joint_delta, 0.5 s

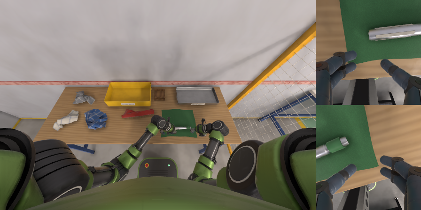R joints 33 -16 115 41 -104 77, 353 -308 54, 11 -3 -99, -24 -97 0, 42, tips 0 -30 146, 12 29 147, -12 28 147. L joints -39 -4 103 34 -76 118, 358 -79 52, 6 -2 -100, -16 -99 1, 42, tips 0 30 145, 12 -29 147, -12 -29 147. Torso joints 740. Base. Head 0 58. Camera 101 -1 881, 53 0 -85, 0 -100 0

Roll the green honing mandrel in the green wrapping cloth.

R447522458480497554501t500500500i500500500m500500500 L493478502435573660501t500501500i500500500m500500500
